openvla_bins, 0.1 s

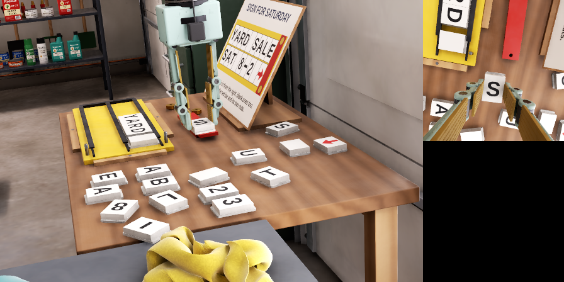R -26 -56 1407, 10 95 31, 95 -18 25, 43. Camera 456, -9 -95 -30

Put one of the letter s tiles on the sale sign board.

119 129 128 131 156 137 49
